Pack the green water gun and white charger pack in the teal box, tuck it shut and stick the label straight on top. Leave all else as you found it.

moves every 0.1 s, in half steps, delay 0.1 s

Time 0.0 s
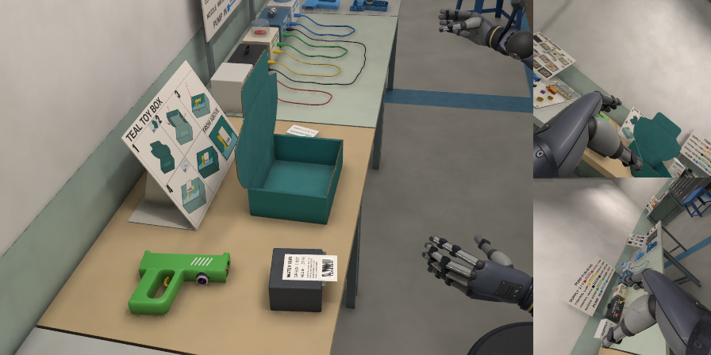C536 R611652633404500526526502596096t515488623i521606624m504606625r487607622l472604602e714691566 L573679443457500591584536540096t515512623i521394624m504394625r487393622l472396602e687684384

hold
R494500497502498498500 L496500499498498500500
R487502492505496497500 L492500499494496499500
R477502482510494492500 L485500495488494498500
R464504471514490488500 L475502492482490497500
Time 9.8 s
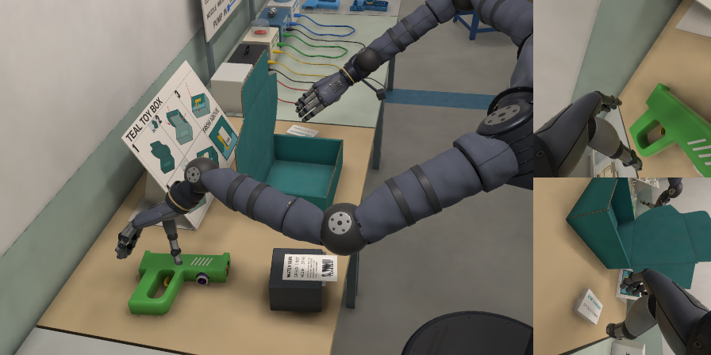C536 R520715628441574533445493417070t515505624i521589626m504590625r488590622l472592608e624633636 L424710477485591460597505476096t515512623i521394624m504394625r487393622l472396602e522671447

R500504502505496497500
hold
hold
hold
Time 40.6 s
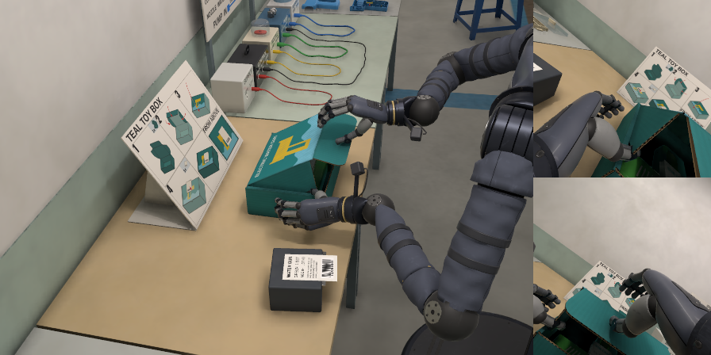C536 R527686551423564504436423504051t515517624i521583625m504583625r487582622l472585609e618682620 L502717530455531584588500547071t519497625i521410626m504410625r487410622l473411609e568706426

R468544509t500489500e499508494 Lt493498500
R470536511t500489500 Lt492498499
R478520508t500492500 Lt491498499
R491508505t499496500 Lt490498499
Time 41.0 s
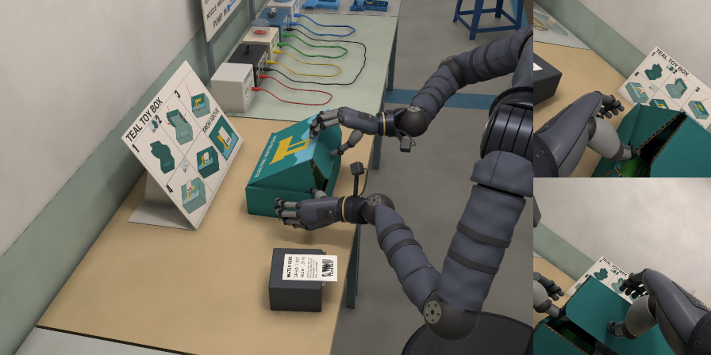C536 R522694553424565504436424504061t515507624i521583625m504583625r487582622l472585609e618684618 L502717530455531584588499547070t519496624i521410626m504410625r487410622l473411609e568706426

R506492499t499499500 L498506500
R517484497t499501500 L498502500t489499500
R515484497t499503500 L500496498
R508488499t499504500 L503490492t490499500
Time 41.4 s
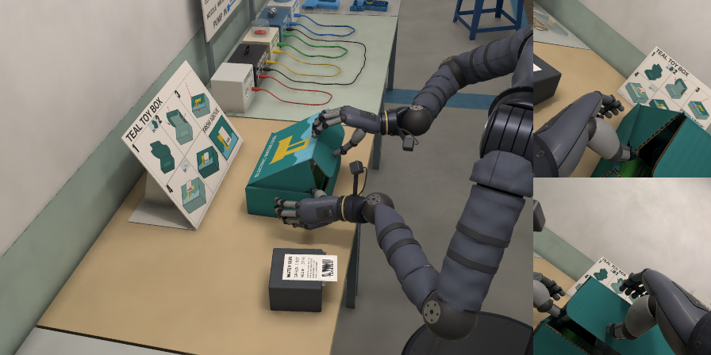C536 R524692552424564504436424504063t515505624i521583625m504583625r487582622l472585609e619684618 L502716530455531584588499548071t516496624i521410626m504410625r487410622l473411609e568706426

R504494501t499505500 L509486485t492498499
Rt499505500 L514484478t495499499
Rt499505500 L520488477t498499499
Rt499505500 L520496477t500499500
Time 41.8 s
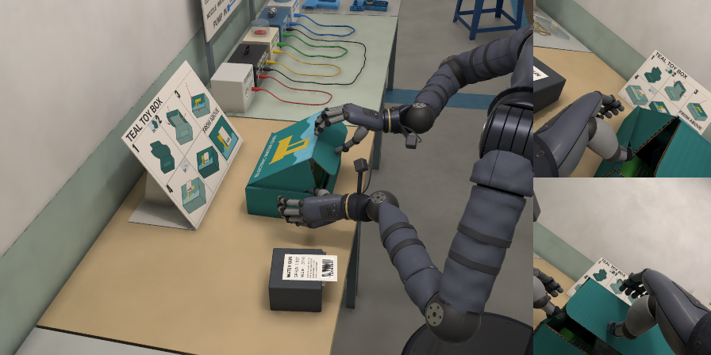C536 R525691552424564505436424504059t515508624i521583625m504583625r487582622l472585609e619684619 L504713527455531583588500548070t509495624i521410626m504410625r487410622l473411609e568705423

Rt500505500 L520508481t501500500
L515514486t501501500
L509520494t500501500e527508497
L505522497500500500500t498502500e530512503
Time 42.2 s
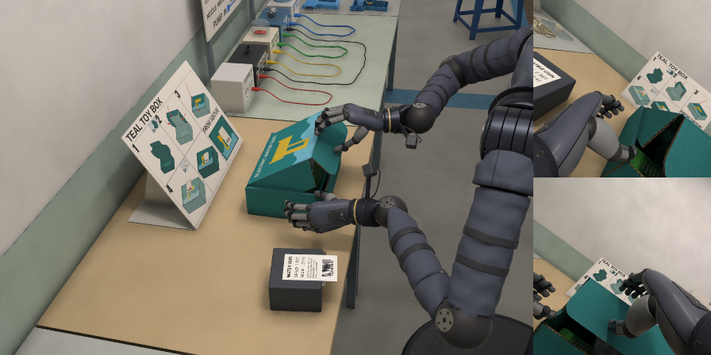C536 R525691552424564505436424504056t515512624i521583625m504583625r487582622l472585609e619684619 L508714523455531584588500548068t515494624i521410626m504410625r487410622l473411609e572704419

L502520498
R496502499 L500516500t492503500
Rt500502501 Lt489504499
L500512502t487504499
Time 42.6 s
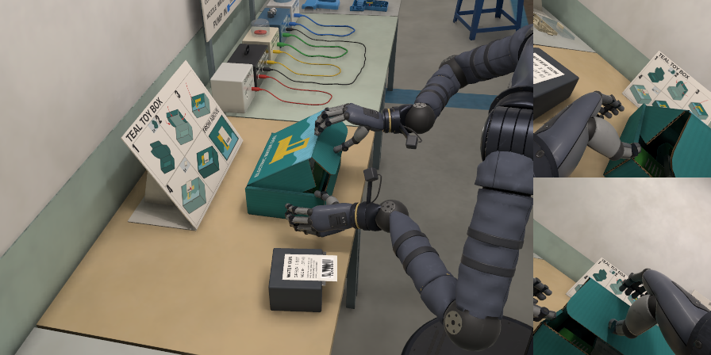C536 R525691552424564505436423504056t514512624i521583625m504583625r487582622l472585609e619684619 L508716523454530584588499548068t522493625i521410626m504410625r487410622l473411609e575705419

Lt485504499
Rt501501500 Lt484505499
Lt483505498
R492506501 Lt481505498
R487510504t502500499 Lt480505498
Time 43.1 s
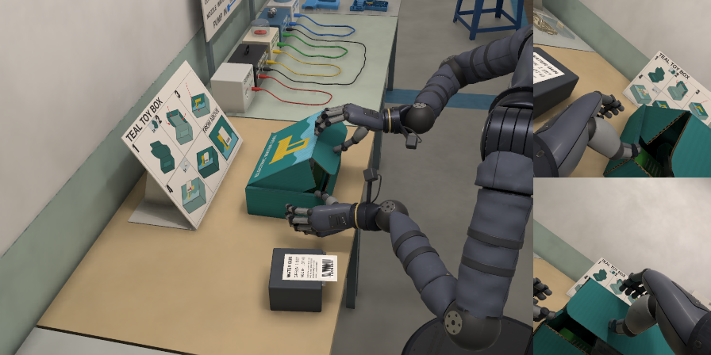C536 R525691552424564505436423504055t514512625i521583625m504583625r487582622l472585609e619684619 L508716523454530584588499548068t522494624i521410626m504410625r487410622l473411609e576705419

R479518504 Lt479506498
R473526505e493502495 Lt478506497
R470534507500500498500 Lt478506497
R472540507501500496500 Lt477506496
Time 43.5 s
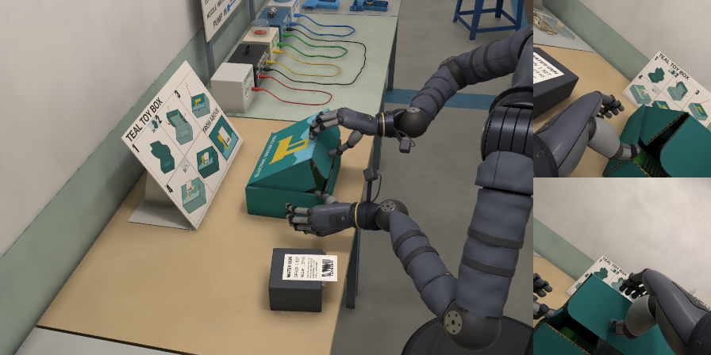C536 R521695553424565505436424504056t515512624i521583625m504583625r487582622l472585609e618684618 L508716523454529584588499548069t520494625i521410626m504410625r487410622l473411609e575705419

R481544505499500492500 Lt476506496
R487544502498500487500t501500501 Lt476506496
R492540501499500486500t500500501e492498497 Lt476506496
R494536501499500486500i500499500e490496498 Lt475506496
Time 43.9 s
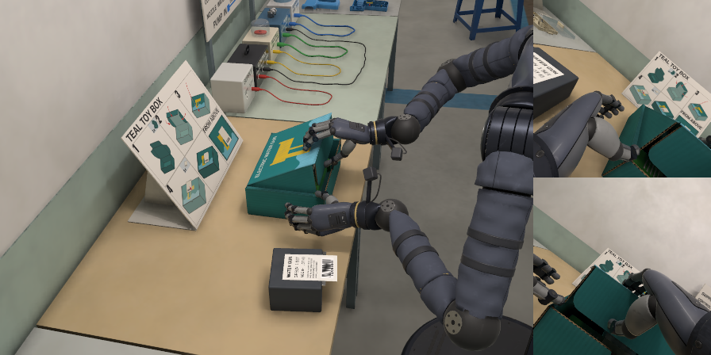C536 R518704553430571504429430504057t516511624i521583625m504583625r487582622l472585609e617685616 L508715523454529584588498548070t518495624i521410626m504410625r487410622l473411609e575705420

R496526501500500488500
R496518501499500492500r500498500l500498500
Rt499507500i500497500m500498500r500495500l500495500 Lt475506495
Rt499509499i500496500
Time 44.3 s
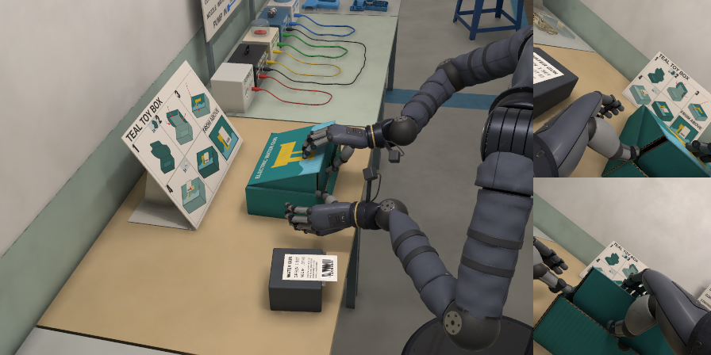C536 R519707553434575504425434505059t516509625i521584625m504583625r487581622l472582609e616685616 L508715523454529584588498548070t518495625i521410626m504410625r487410622l473411609e575706420

R496506501500500498500 Lt475506495
Rr500499500
Ri500496500
Rt500507500 Lt476505495
R500504502
R506504501t500505500i500497500 Lt477504495
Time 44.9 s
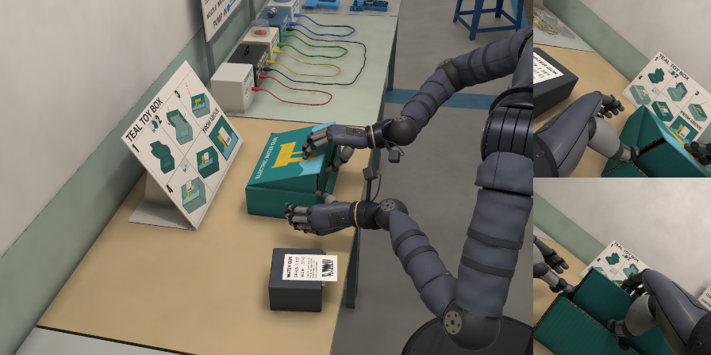C536 R519708553434575504425434505057t516511624i521583625m504582625r487579622l472580609e616685616 L508715523454529584588498548070t517495624i521410626m504410625r487410622l473411609e575706420

R513506498500500500500t500503500i500498500m500499500
R519510497501500504500t499501500i500498500 Lt477503495
R525518496501500506500i500498500r500499500 L502514500t480503496
R525530496501500508500t499498500r500499500 L502510500t481502496
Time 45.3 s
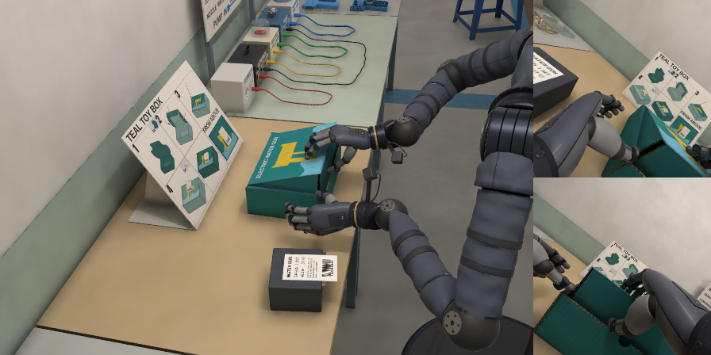C536 R521708553433574504426433504056t516514624i521585625m504584626r487580622l472580609e618686616 L508715523454529584588498548071t517496624i521410626m504410625r487410622l473411609e575706420

R519544497500500510500e526526490 L498500498t484502497
R513558498500500510500i500497500r500500499e524526488 L497490493t491503499i500503500m500504500r500504500l500503500
R504568501501500508500t500487501 L495476485t499501501m500505500r500505500l500504500
R502570498501500506500m500498499 L494464475t503500502i500504500m500505500r500505500
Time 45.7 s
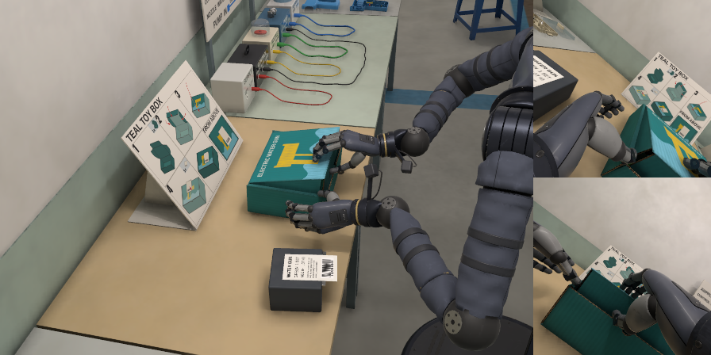C536 R525711552426568504433426504038t515532621i521585625m504585626r487582622l472580609e623690615 L509713523454530584588499548073t511499623i521411626m504411625r487411622l473412609e575705419

R502566498502500502500 L495460469t506499502i500504500m500504500r500504500
R498562500500500498500i500497500r501500500 L493464470i500504500
R498556500r501500500 L492476476t501498500i500499500m500500499e487472471
R498546500499500494500r500499500 L493486484t500492500i500501500m500501500
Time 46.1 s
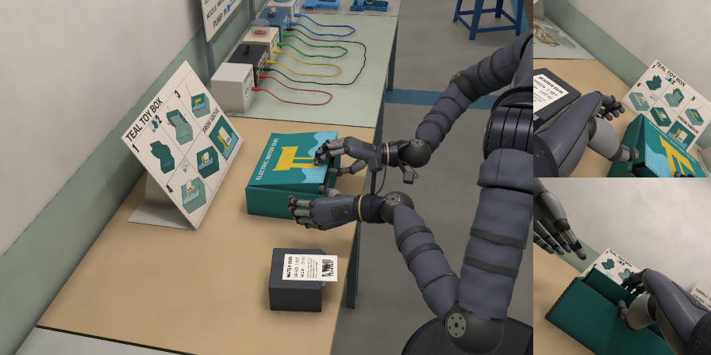C536 R526715552422562505438421504028t515546615i521590625m503589625r487586621l472580609e626694613 L509704516454531584588500548067t515499625i521416626m504417625r487417622l473416609e572698411

R500530498t500464510r500499500 L493494493t500495500i500501500
R502514498 Lt500501500i500501500
R505496497 Lt500494500i500505500m500503500
R509484495e496488509 Lt500498500i500501500m499500500
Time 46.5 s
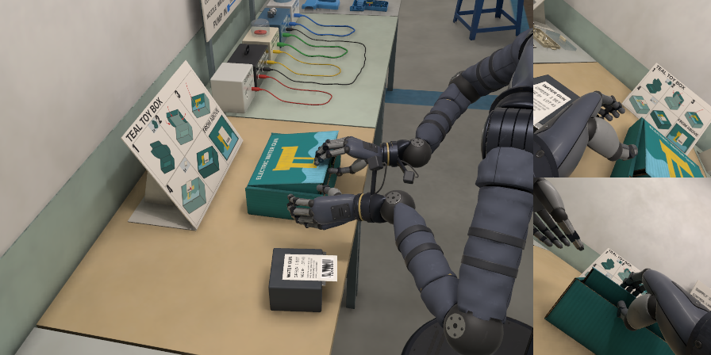C536 R526714552422563505437422504029t514543617i521587625m504587625r487586621l472580609e626693614 L508703514454531584588500548062t515494625i521417626m504418625r487417622l473416609e572697410

R507482497 L498500502m500499500
R502488498t500475503i500499500m500499501r500497500l500504500 Li500499500m500499500
R502496500t500477501 Lt500494500i500503500m500501500
Rt500477500l500504500 Lt500499500i500499500m500499500
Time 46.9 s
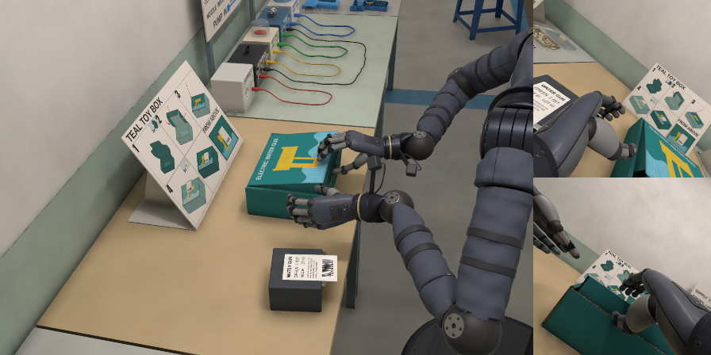C536 R527709551423564505436423504044t515524623i521583625m504583625r487585621l472581609e625691615 L508703514454531584588500548059t515492625i521418626m504418625r487417622l473416609e572697410

Rt500494500 Lt500498500i500501500m500501500
Rt500504500 Li500498500m500499500
R500500498t500507500
R498504500t500505500 L500502500
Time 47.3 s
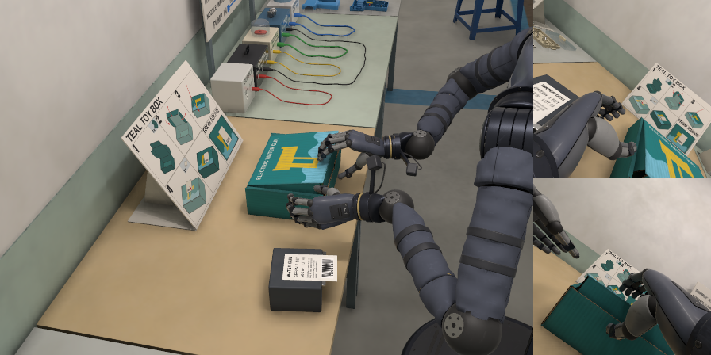C536 R527710552424564505436423504060t515507624i521583625m504582626r487583621l472585609e625691615 L508703514455531584588500548056t515489625i521419626m504418625r487417622l473416609e572697410

R496510499
R494518501
R493524503t500501500
R493528503
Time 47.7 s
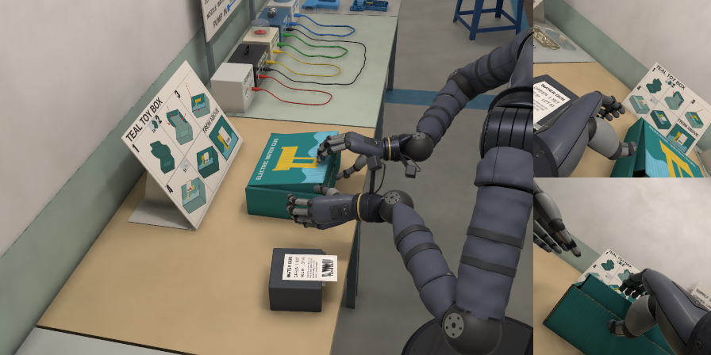C536 R526712552423564505436423504057t515511624i521583625m504582626r487583621l472585609e625692615 L508703514455531584588500548056t515489625i521418626m504418625r487417622l473416609e572697410

R494532501
R496532501i500499500
R498530502e499506496
R500526500m501500499e499504496
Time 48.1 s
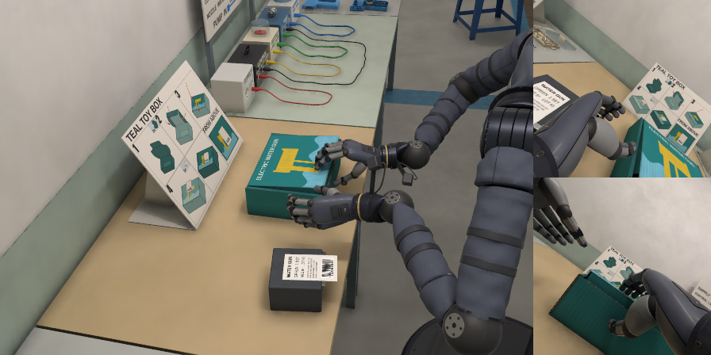C536 R525717552423564505436423504057t515511624i521583625m504583626r487583621l472585609e626694613 L508703514455531584588500548056t515489625i521418626m504418625r487417622l473416609e572697410

R498522500
R498516500i500499500
R500510500m500499500
hold
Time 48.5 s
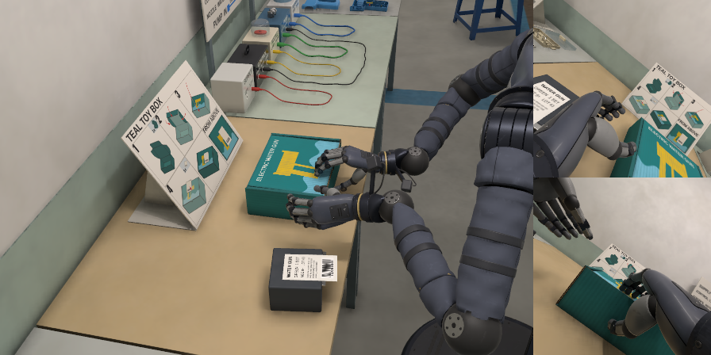C536 R525722552423564505436423504057t515511624i521583625m504584625r487583621l472585609e626695612 L508703514455531584588500548056t515489625i521418626m504418625r487417622l473416609e572697410

R498506500i501497500m500497500
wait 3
Ri500496501m500496501 Lt500501500i500499500m500501500
Lt500505500i499493501m500512495r500506498l500501500
Rm499495501 Lt500514500i497488500m501530480r501527488l502517499
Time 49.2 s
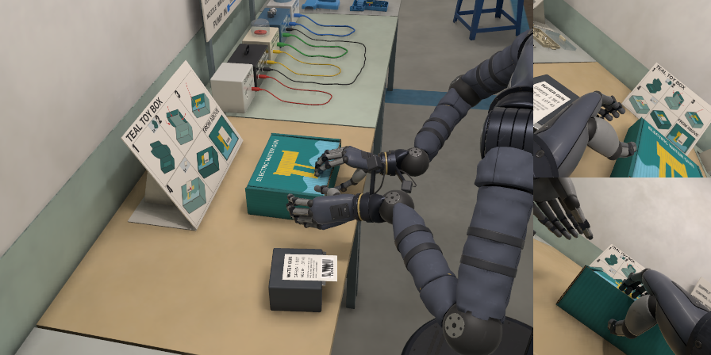C536 R525722552423563505437423504057t515511624i521583626m504584625r487583621l472585609e626695612 L508703514455531584588500548057t515490625i520416626m504421624r487418621l473416609e572697410

Ri500496500 Lt500519499i495481498m502535462r502538468l506540484
Lt501515499i496483497m502525460r503534455l506543463
R498508502i500496499 Lt500511498r501516459l503525455
Li499496499r501504477l501506470
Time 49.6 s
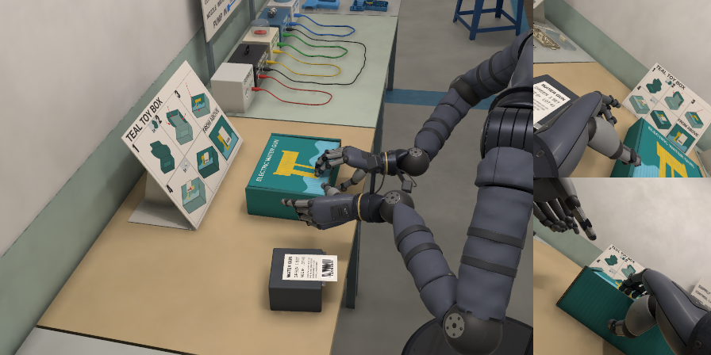C536 R525722552423563505437422504057t515511624i521582626m504583626r487583621l472585609e626695612 L508703514454531584588500548069t515510624i516395624m506457581r490460576l478462574e572697410

Rm500495499 Lm500500494l500499486
hold
Lr500500499
R500502500 L500500498498500500500t500492502i500514502m500500499
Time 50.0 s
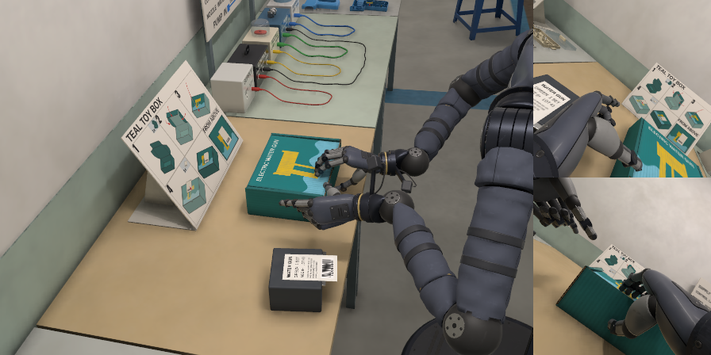C536 R525722552423563505437422504056t515511624i521582625m504583625r487583621l472585609e626695612 L508703514454531584588500548072t515512623i515394624m506457575r490460567l478461561e572697410

R502494500 L501502494495500503500t500488502i500517502m500500499
R504480501 L506502487489498506500t500488501i500515501
R506460499 L512504480482496509500t500489500i500511500
R508442503500496500500i500501500m500501500e495472526 L515504474477496514500t500491500i500511500
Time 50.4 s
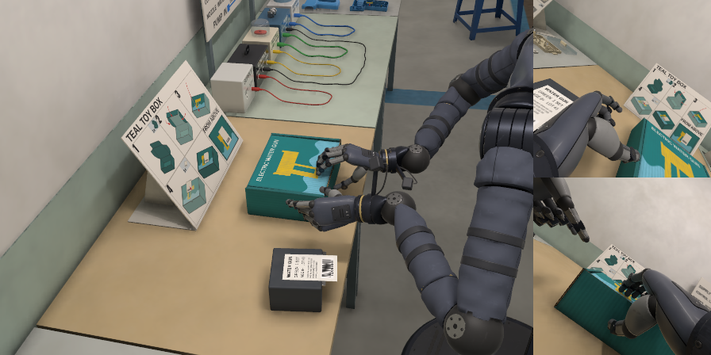C536 R526717552423564504436423504053t515511624i521579625m504579625r487583621l472585609e627694613 L509704511452535580587507549049t515499625i515413626m506457574r490460567l478461560e573696408

R508430514500490500500i500503500m500503500e499456542 L517506471473496516500t500489500i500511500
R498428532500482498500m500504500 L520506467471494517500t500490500i500512500
R485432548500472498500 L520506467470494519500t500491500i500512500
R468442563500466498500 L522508465470494519500t500491500i500506500e511484482
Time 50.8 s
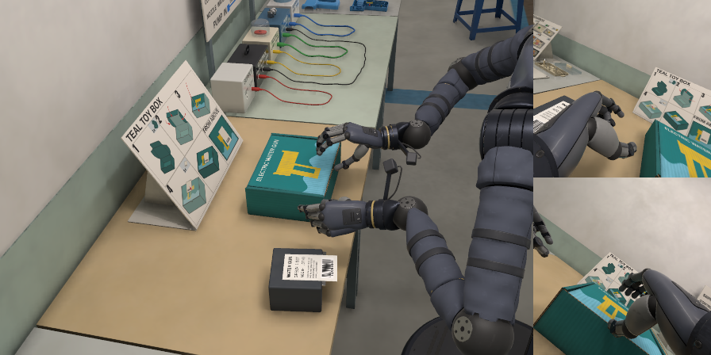C536 R526705556424565497435424498055t515511624i521582625m504582625r487583621l472585609e627687621 L513705505445544571584526548032t515488625i515426626m506457574r490460567l478461560e574694405

R452454575500462500500 L525508464469494517500t500491500i500505500e510482479
R439466583500462500500 L525510460469494517500t500490500e514480480
R434472586500462498500 L527510460470494519500t500498499i500507499r500499499l501499499e516480478
R435474590500462498500 L530512459470494519500t500497500i500501500
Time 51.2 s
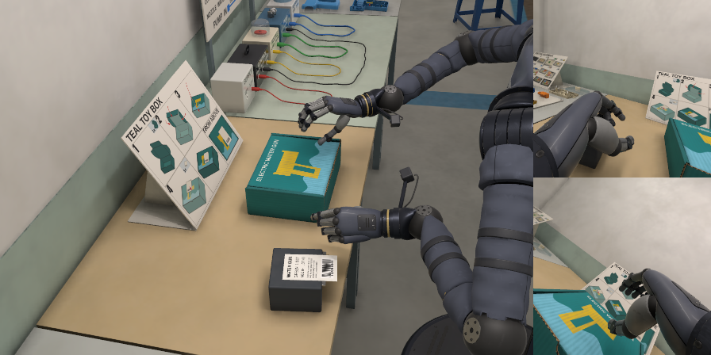C536 R515695571428565477438424480056t515511624i521582625m504582625r487583621l472585609e631672631 L517707496436551558577547543018t515477625i515432626m506457574r490460567l478461560e577690401

R441478595501462496500 L530510457471494517500t500497500
R447482592501464496500 L532510457471494517500
R455478581500466498500 L530510459468494519500
R465482561500472500500 L529512461468494519500
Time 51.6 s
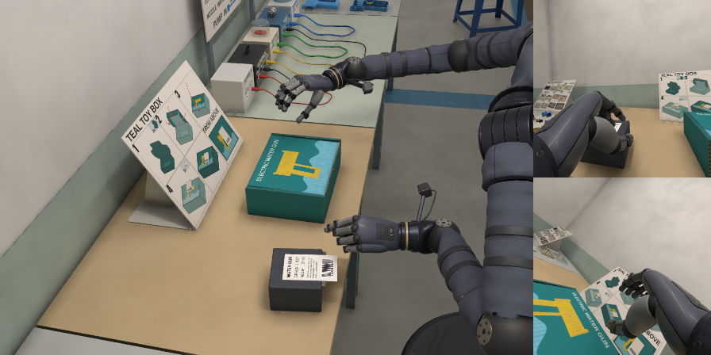C536 R503691590438567459444426463056t515511624i521582625m504582625r487583621l472585609e625676627 L524709487427553544568565534014t515474625i516433626m506457574r490459566l479460559e581685396

R476486543500482500500 L529510462471494517500
R488492524500490500500 L527508464471494517500
L526508468470494519500
R500500502 L524510470468494519500e507494495
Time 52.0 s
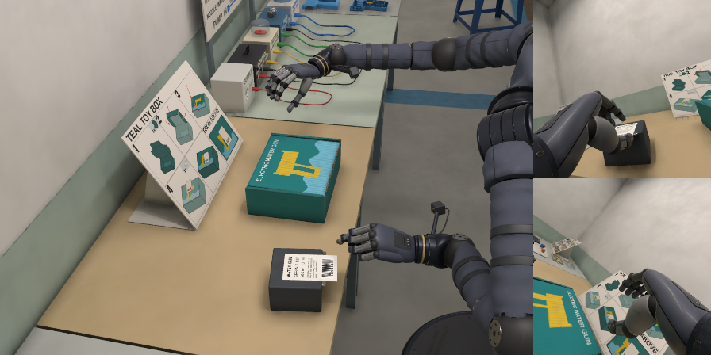C536 R499688598443567452449425457056t515511624i521582625m504582625r487583621l472585609e614672623 L530711477418550527555582518014t515474625i516433626m506457574r490459566l479460559e585682393

L523508472469494517500
L521508473471494515500
L518508477475496514500
L513506482481496513500
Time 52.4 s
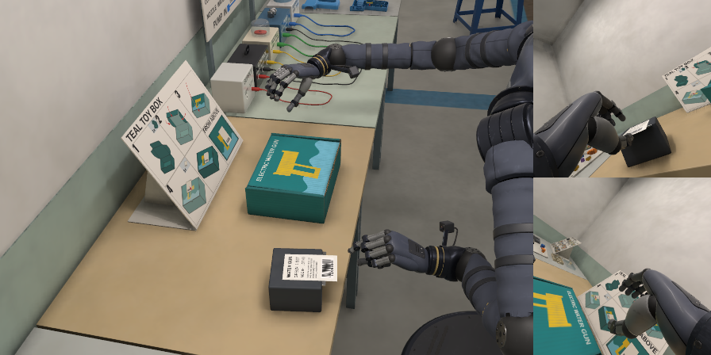C536 R499688598443567452449425457056t515511624i521582625m504582625r487583621l472585609e614672623 L534712472412545514546589503014t515474625i516433626m506457574r490459566l479460559e586680392

L510502488486496510500
L505502493
L503502496498500502500
L500500498
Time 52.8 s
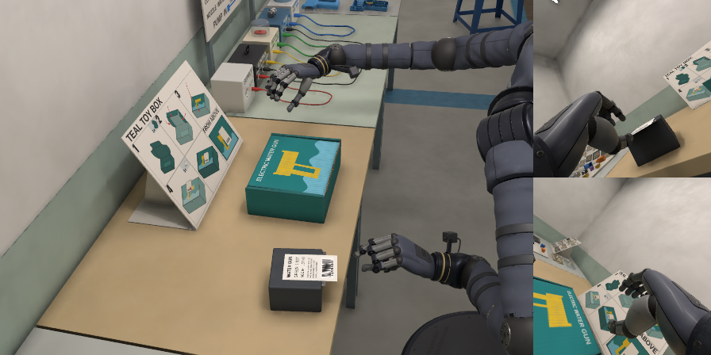C536 R499688598443567452449426457056t515511624i521582625m504582625r487583621l472585609e614672623 L536713469409541509541591496014t515474625i516433626m506457574r490459566l479460559e587680392

hold
hold
L492504501
L483508503
L471516503
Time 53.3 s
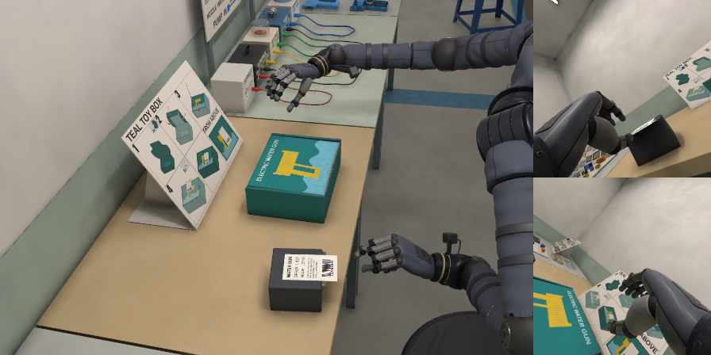C536 R499688598443567452449426457056t515511624i521582625m504582625r487583621l472585609e614672623 L535713469409541509541591496014t515474625i516433626m506457574r490459566l479460559e587680392

L463522504
L457520504
L457516504
L461512503
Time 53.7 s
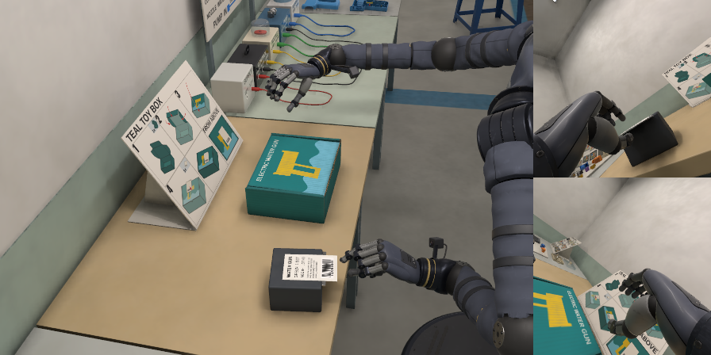C536 R499688598443567452449426457056t515511624i521582625m504582625r487583621l472585609e614672623 L528717470409541509540591496014t515474625i516433626m506457574r490459566l479460559e585682393

L469508503
L479502502
L486500501
hold
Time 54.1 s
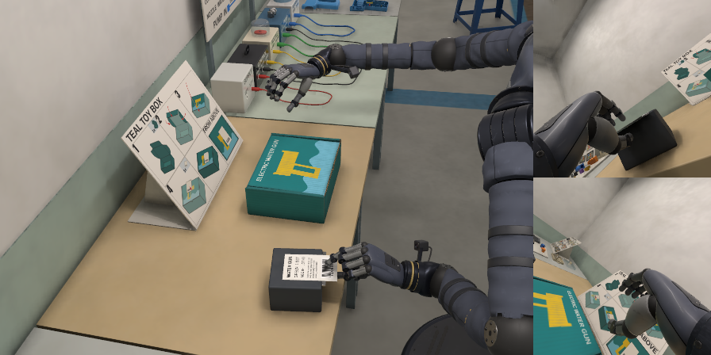C536 R499688598443567452449426457056t515511624i521582625m504582625r487583621l472585609e614672623 L520719470409541509541591496014t515474625i516433626m506457574r490459566l479460559e582684395

hold
hold
Lt500494500i500506500
hold
Lt500494500i500506500
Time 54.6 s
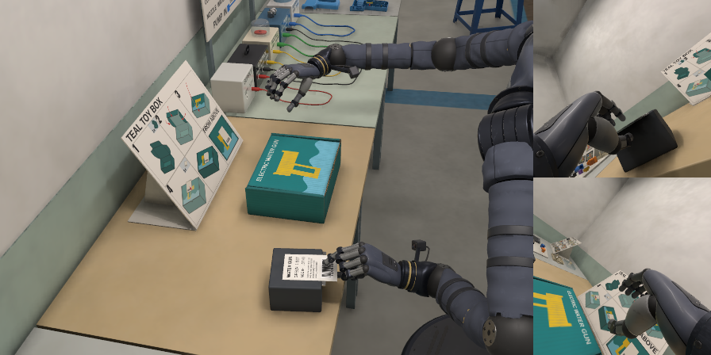C536 R499688598443567452449426457056t515511624i521582625m504582625r487583621l472585609e614672623 L520719470409541509541591496013t515473625i516434626m506457574r490459566l479460559e582684395

Lt499495500i500507500
Lt500495500i501506500
Lt500495500i501507500
Lt500494499i501507499
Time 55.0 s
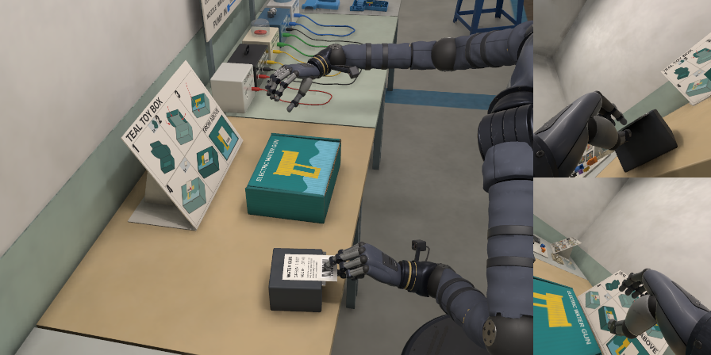C536 R499688598443567452449426457056t515511624i521582625m504582625r487583621l472585609e614672623 L520719470409541509541591496001t515465625i516442626m506457574r490459566l479460559e582684395

Lt500494499i500505499
L500500500t500495500i500501499
L500496500t500497499i501506498
L498490500t501494497i502511496m500500498r500500498l500500498
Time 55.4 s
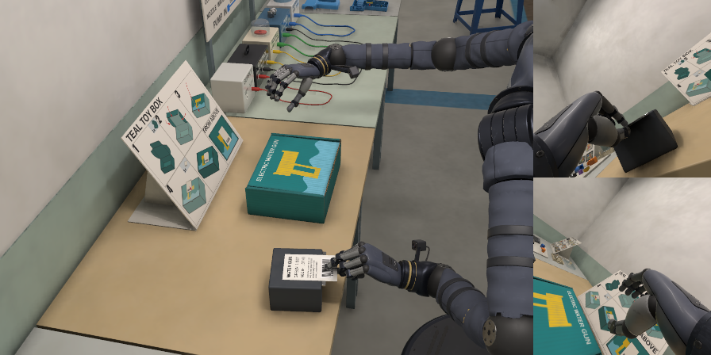C536 R499688598443567452449426457056t515511624i521582625m504582625r487583621l472585609e614672623 L520719470409541509540591496000t515460625i516445626m506457574r490459566l479460559e582684395

L498480500t501491496i503515495m500500497r500500497
L498468500t501490496m500500497l500500497
L500454500i502511496m500500497r500500497
L500442502m500500497r500500497l501499498
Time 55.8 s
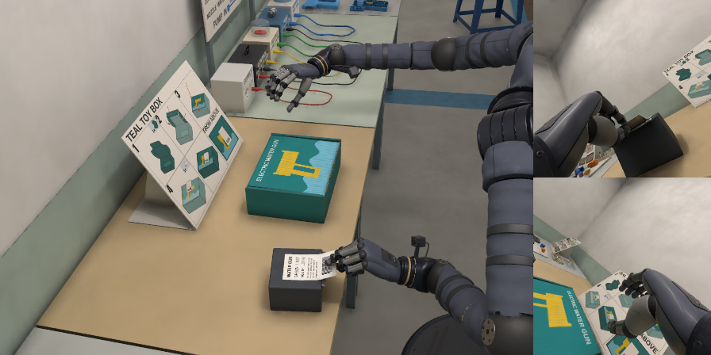C536 R499688598443567452449426457056t515511624i521582625m504582625r487583621l472585609e614672623 L519715470409541509541591496000t516460624i518448625m506457571r490460563l479460557e581681393

L498432502i500510496m500500497l501499498e468460484
L495430507m500500497r500500497l500499498e468464488
L493434519500502500500e478482496
L493448537m500500497r500499497l500500498e494516509
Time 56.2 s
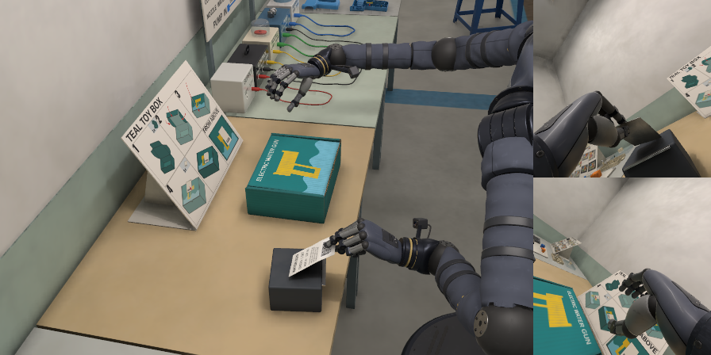C536 R499688598443567452449426457056t515511624i521582625m504582625r487583621l472585609e614673623 L518700472409541509541591496000t515459624i517449625m506456567r490460560l479459554e575673390

L495464560500502500500
L494478578502504500500m500500497r500499498l500499498
L491490594
L492496602500506500500
